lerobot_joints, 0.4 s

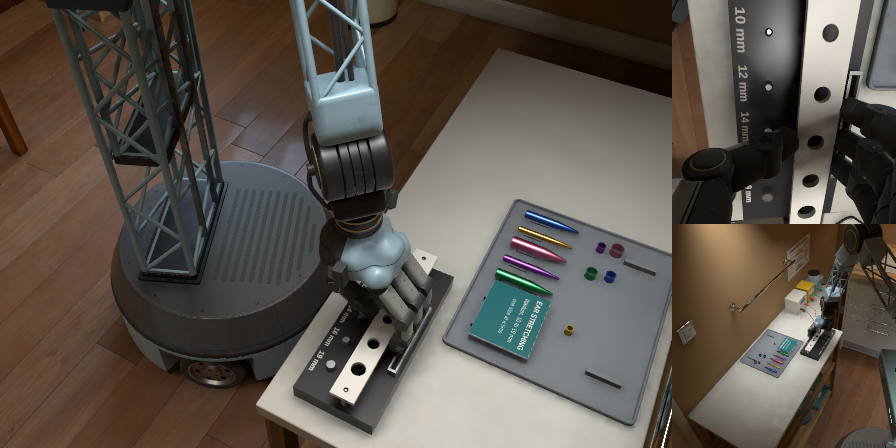R joints 63 59 2 104 11 12 -48, 395 -563 62, 11 -5 -99, 91 -40 12, 31, tips 0 1 170, 30 55 178, 0 56 178, -30 56 178. Torso joints 667. Base. Camera 406 -1126 881, -7 66 -75, 100 10 0
{"j1.pos": 63.0, "j2.pos": 59.3, "j3.pos": 2.4, "j4.pos": 103.5, "j5.pos": 10.6, "j6.pos": 12.1, "j7.pos": -48.4, "grip.pos": 21, "thumb_x.pos": 0.0, "thumb_y.pos": 1.0, "thumb_z.pos": 170.1, "index_x.pos": 30.3, "index_y.pos": 55.0, "index_z.pos": 178.0, "middle_x.pos": 0.0, "middle_y.pos": 55.7, "middle_z.pos": 178.4, "ring_x.pos": -30.3, "ring_y.pos": 55.7, "ring_z.pos": 178.5, "t1.pos": 666.7, "forward.pos": 0.0, "left.pos": 0.0, "turn_left.pos": 0.0}

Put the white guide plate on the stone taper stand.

{"j1.pos": 63.1, "j2.pos": 60.2, "j3.pos": 2.6, "j4.pos": 103.0, "j5.pos": 10.5, "j6.pos": 11.8, "j7.pos": -48.5, "grip.pos": 11, "thumb_x.pos": 0.0, "thumb_y.pos": 1.9, "thumb_z.pos": 167.2, "index_x.pos": 30.3, "index_y.pos": 50.0, "index_z.pos": 178.0, "middle_x.pos": 0.0, "middle_y.pos": 50.6, "middle_z.pos": 178.4, "ring_x.pos": -30.3, "ring_y.pos": 50.7, "ring_z.pos": 178.5, "t1.pos": 666.7, "forward.pos": 0.2, "left.pos": 0.0, "turn_left.pos": 0.0}
